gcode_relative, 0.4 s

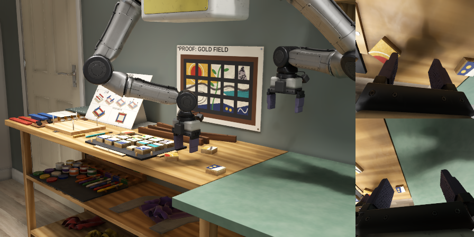R 290 -171 218, 0 0 -100, 0 -100 0, 94. L 94 112 59, 1 0 -100, 1 -100 0, 62. Base. Camera -960 -847 446, 71 68 -19, 69 -72 0

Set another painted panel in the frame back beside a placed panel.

T2 G91 G1 X-10.9 Y-89.6 Z-1.4 A-0.1 B0.2 C0.9 S62.3
